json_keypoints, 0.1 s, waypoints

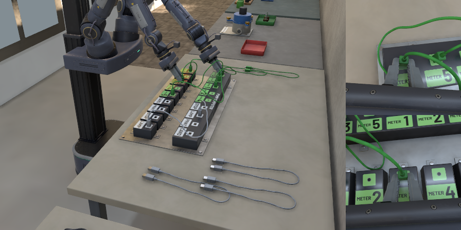R 536 -257 65, 58 0 -81, 0 -100 0, 15. L 698 -116 69, 63 -13 -76, -20 -98 0, 15. Base. Camera 1011 -1706 754, -29 81 -50, 94 33 0
{"right": {"points": [466.0, -257.8, 163.0, 535.9, -239.8, 65.5, 536.0, -274.7, 65.4]}, "left": {"points": [621.4, -100.7, 160.6, 694.1, -133.6, 69.3, 701.1, -99.4, 69.2]}, "base": [0.0, 0.0, 0.000]}

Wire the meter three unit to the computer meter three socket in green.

{"right": {"points": [465.8, -257.8, 160.3, 536.5, -247.1, 63.5, 536.6, -267.1, 63.4]}, "left": {"points": [621.7, -101.0, 144.2, 695.3, -127.0, 52.5, 699.3, -107.4, 52.4]}, "base": [-0.5, 0.1, 0.000]}
